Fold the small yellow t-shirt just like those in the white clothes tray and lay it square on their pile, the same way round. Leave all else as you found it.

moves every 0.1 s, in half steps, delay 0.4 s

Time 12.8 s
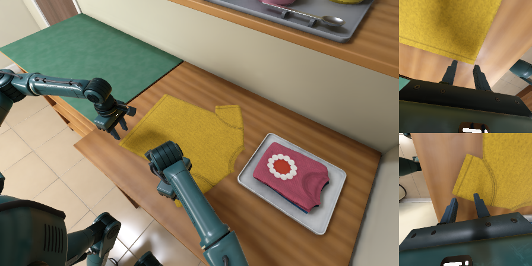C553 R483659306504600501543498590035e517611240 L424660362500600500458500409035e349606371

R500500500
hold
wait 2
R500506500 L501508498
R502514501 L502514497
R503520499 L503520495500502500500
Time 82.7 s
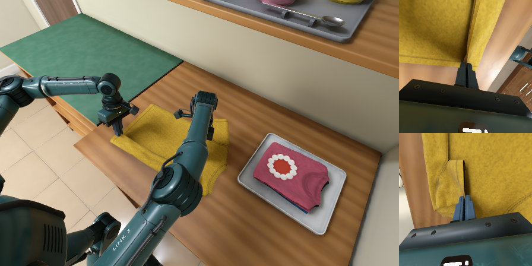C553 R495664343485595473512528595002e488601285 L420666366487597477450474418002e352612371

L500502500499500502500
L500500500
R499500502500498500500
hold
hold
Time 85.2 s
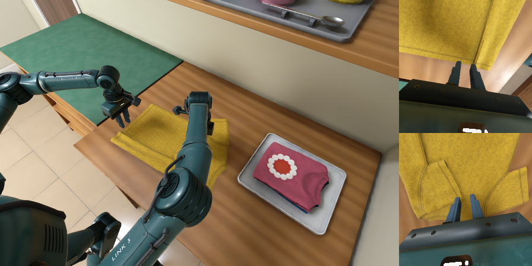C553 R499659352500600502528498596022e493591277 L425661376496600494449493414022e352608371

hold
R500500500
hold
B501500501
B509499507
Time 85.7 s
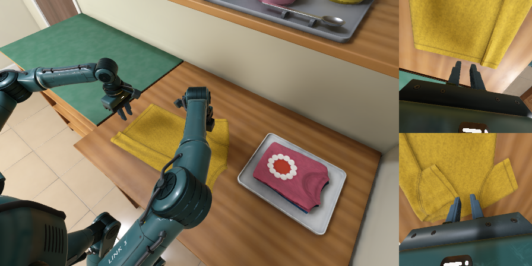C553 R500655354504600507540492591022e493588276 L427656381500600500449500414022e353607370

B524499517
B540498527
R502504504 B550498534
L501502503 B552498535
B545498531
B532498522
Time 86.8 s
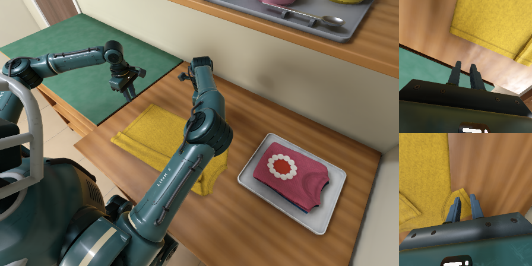C553 R502655392503600508526492596022e506588314 L426657408500600500461500408022e354607388

hold
hold
R505504499500498500500 L507504500500502500500
R514508496497494501500 L513506501
R520512493497492501500 L521510500500504500500
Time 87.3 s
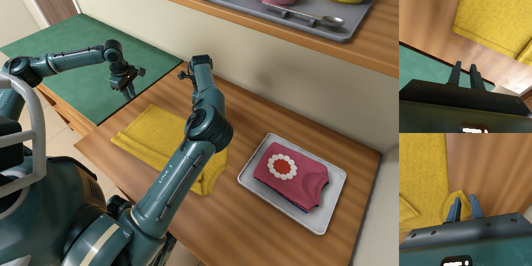C553 R502655391503600508526492596022e505588313 L426656407500600500461500408022e354607387

R523512492497492501500 L525512501500506500500
R526514492497490501500 L530514501500506500500
R530516492496488500500 L532514500500506500500
R533518491496488500500 L532516500500508500500
R533518491495488501500 L535516499500508500500
R531516490495488501500 L535516499500508500500
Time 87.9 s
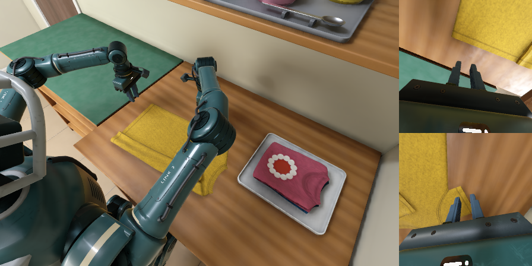C553 R506657390502600506521493598022e508590312 L431659408500600500458500409022e359608388

R530516492497488501500 L534516501500506500500
R528516491497490501500 L530514501500506500500
R526514492497490501500 L528512500501506498500
R520510493497492501500 L523510500501504498500
R514508496497494501500 L516508500500504500500
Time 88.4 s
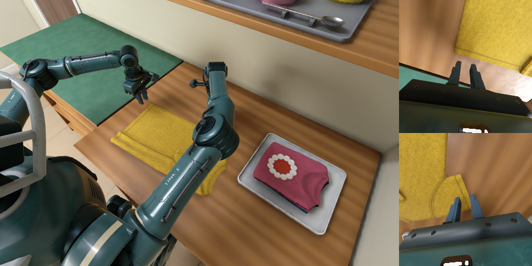C553 R515662388501600502510498600022e510595312 L440663407500600500452500413022e368610388

R508504498 L510504499
hold
hold
hold
R500504500 L501506503
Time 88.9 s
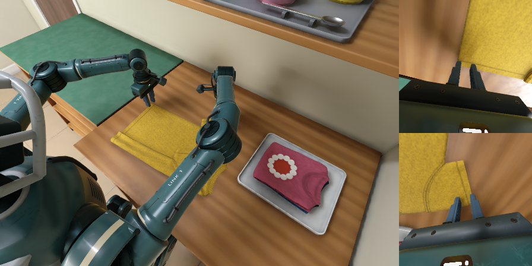C553 R520665386500600500502500600022e511598312 L446666407500600500448500415022e373611387

R499510502 L501510503
R501516503 L502514504
R501516503 L504516505
R502514501501498498500 L504516505
R500512500e506512501 L503512502
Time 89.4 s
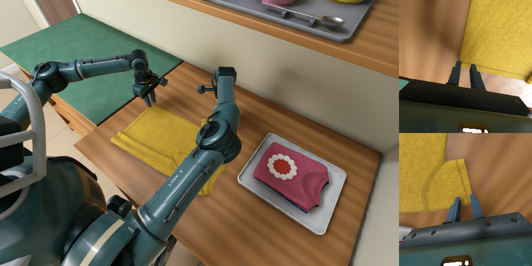C553 R520666386500600500502500600022e511598312 L446667408500600500448500415022e374612387

L502506501
hold
hold
hold
hold
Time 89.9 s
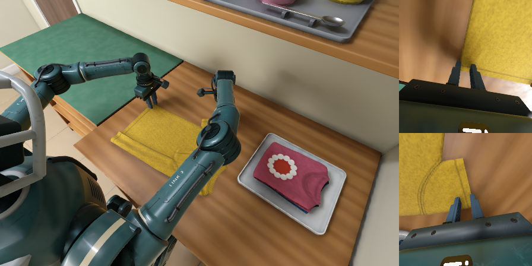C553 R520669386500600500501500600022e512601312 L447670408500600500448500415022e375614387

R500502500 L500502500
R500506500 L500506500
R500508500 L500508500
R500508500 L500508500
R500506500 L500506500
R500508500 L500506500
L500508500
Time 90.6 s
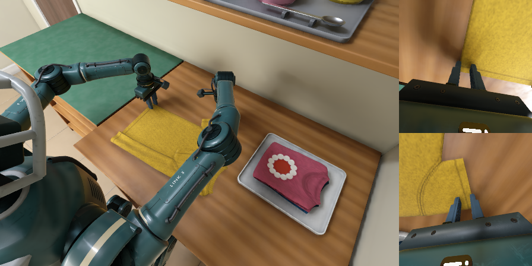C553 R520670386500600500501500600022e512601312 L447671408500600500448500415022e375614387

hold
hold
R500508500498500499494 L500508500500500500495
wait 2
R500508500499500502500
R500508500499500502495 L499508502500500500495
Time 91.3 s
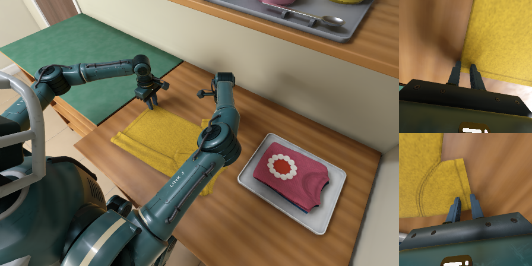C553 R520670386501600501502499600022e512602312 L447672408500600500448500415021e375614387

hold
L501506503
hold
R500510500500500500496 L499508502500500500496
hold
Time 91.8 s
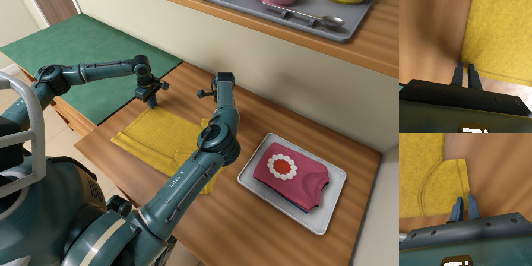C553 R520670386500600501502499600013e512602312 L447672408500600500448500415012e375614387

R501508498
hold
R500508500497500501497 L501508503500500500497
hold
R500508500498500499506 L502506501500500500507
L500508500
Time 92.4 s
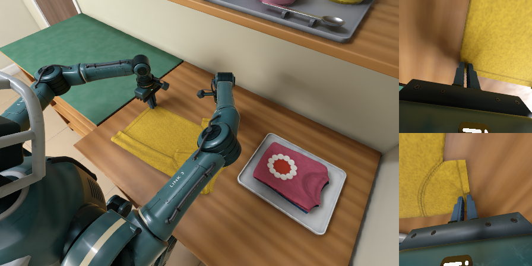C553 R520670386500600501502499600008e512602312 L447672408500600500448500415007e374615387

hold
hold
R501510498499500502495 L500508500500500500495
hold
R500508500
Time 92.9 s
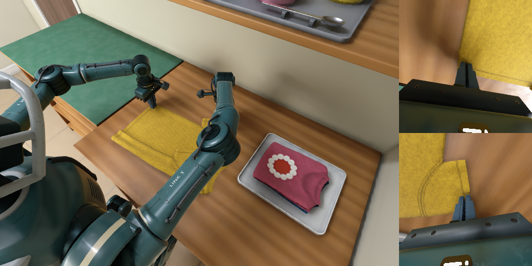C553 R520670386501600500502500600003e512602313 L447672408500600500448500415003e374615387

hold
hold
R501510498
hold
hold
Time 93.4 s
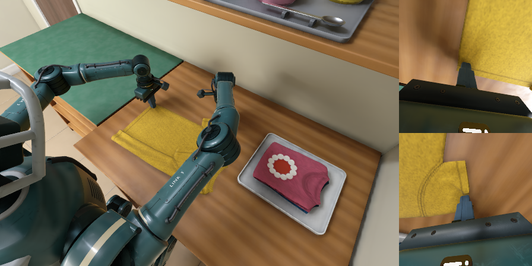C553 R520670386500600501502499600000e512602313 L447672408501600500448501415000e374615387

R501508498
hold
hold
R500496500 L499494502
R501486498498500499534 L499484502500500500534
R499484497 L500482500499498502500
R500488496 L499490497
R500498496
L500500500
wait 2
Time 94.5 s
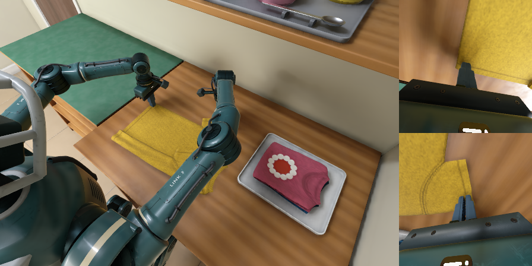C553 R520668386501600500502500600013e512600312 L447669408500600500448500414000e375613387

hold
hold
R500500500
hold
hold
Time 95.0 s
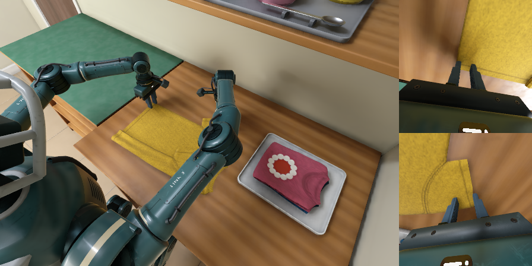C553 R520668385501600500502500600034e512600312 L447669408500600500448500414031e375613387

R501502498 L500504500
R500506496 L501506498
R500506493499502502500 L501508498
R499506495 L502506497501502498500
R499504497 L501504498
L500502500500500500500
hold
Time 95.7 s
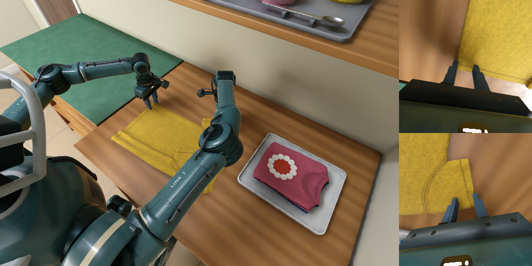C553 R520669385500600500502500600034e513600311 L447670408500600500448500414034e375614387

hold
hold
R500504500 L500502500
R500506500 L500506500
R500508500 L500508500
R500506500 L500508500
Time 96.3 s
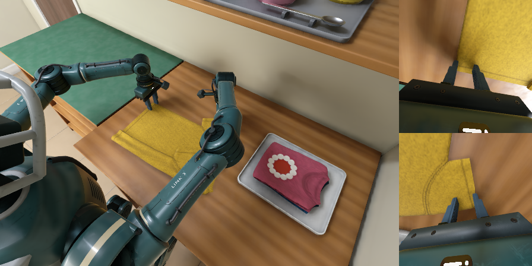C553 R520669384500600499503501600034e513600311 L447670408500600500448500415034e374614387

R500506500 L500506500
R500508500 L500508500
hold
R500508500500500500500
hold
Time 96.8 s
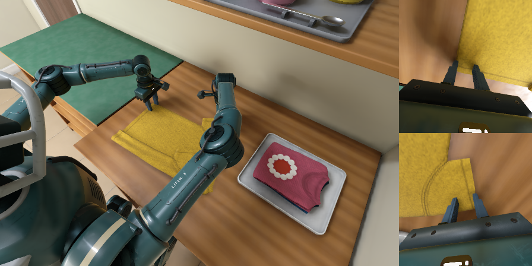C553 R520670384500600500503500600034e513601311 L447672408500600500448500415034e374615387

hold
R500508500500500500493 L500508500500500500494
hold
R500508500497500501490
hold
R500508500500500500509
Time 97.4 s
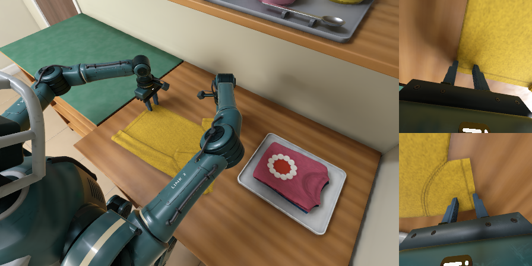C553 R520670384500600500503500600030e514601311 L447672408500600500448500415033e375615387

hold
L501506503
hold
R501508498497500501494 L499508502500500500495
hold
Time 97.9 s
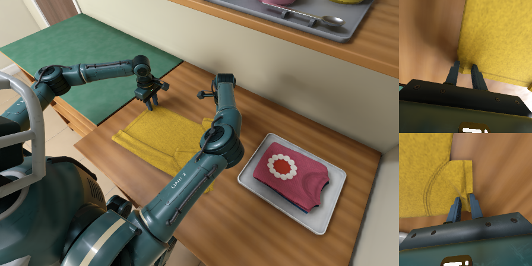C553 R520670384500600501503499600029e514601311 L447672407500600500448500415028e375615387

hold
L501506503
R500508500500500500496 L501508503500500500495
hold
R501508498498500499494 L499506502500500500495
